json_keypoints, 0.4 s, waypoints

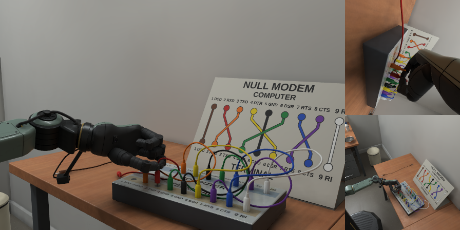R 243 -497 93, -61 -74 -27, 76 -65 4, 0, tips 22 47 130, 25 64 132, 8 52 90, -13 48 80. Base. Camera -465 -399 326, 97 -17 -17, -17 -99 0
{"arm": {"points": [316.2, -408.6, 125.8, 234.9, -491.0, 92.5, 250.2, -503.9, 93.2], "thumb": [22.0, 46.6, 129.5], "index": [24.9, 64.1, 131.6], "middle": [7.8, 52.5, 89.6], "ring": [-13.4, 48.0, 80.0]}, "base": [0.0, 0.0, 0.000]}

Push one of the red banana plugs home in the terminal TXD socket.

{"arm": {"points": [316.5, -408.3, 110.5, 235.2, -490.6, 77.1, 250.5, -503.6, 77.9], "thumb": [24.5, 62.9, 119.5], "index": [28.3, 48.7, 121.1], "middle": [7.8, 52.5, 85.6], "ring": [-13.4, 48.0, 76.0]}}
